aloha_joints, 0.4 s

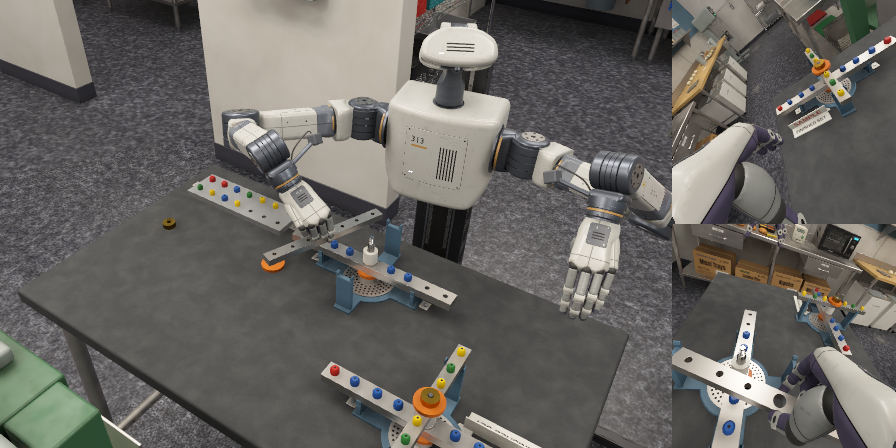R joints 97 47 -76 93 117 -75 -5, 526 -126 143, -26 16 -95, 52 85 0, 11, tips 15 28 124, 15 62 125, 7 45 63, -10 43 56, -22 42 51. L joints 95 64 -57 95 77 -95 27, 557 383 212, 0 0 -100, -100 0 0, 96, tips 15 12 123, 21 -106 124, 4 -106 125, -13 -107 122, -28 -104 102. Torso joints 545. Base. Camera 1465 308 971, -73 -32 -61, -41 91 2
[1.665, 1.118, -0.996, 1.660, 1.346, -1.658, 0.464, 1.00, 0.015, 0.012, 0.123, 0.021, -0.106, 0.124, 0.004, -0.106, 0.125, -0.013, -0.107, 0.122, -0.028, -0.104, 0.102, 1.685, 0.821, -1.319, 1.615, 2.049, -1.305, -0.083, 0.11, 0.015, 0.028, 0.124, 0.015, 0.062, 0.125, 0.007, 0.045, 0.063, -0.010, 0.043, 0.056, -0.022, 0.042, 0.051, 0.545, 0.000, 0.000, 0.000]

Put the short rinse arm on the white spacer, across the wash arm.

[1.665, 1.118, -0.996, 1.661, 1.346, -1.659, 0.465, 1.00, 0.015, 0.012, 0.123, 0.021, -0.106, 0.124, 0.004, -0.106, 0.125, -0.013, -0.107, 0.122, -0.028, -0.104, 0.102, 1.698, 0.619, -1.293, 1.570, 2.146, -1.387, -0.213, 0.00, 0.019, 0.062, 0.110, 0.022, 0.029, 0.109, 0.007, 0.044, 0.063, -0.010, 0.043, 0.056, -0.022, 0.042, 0.051, 0.545, 0.000, 0.000, 0.000]
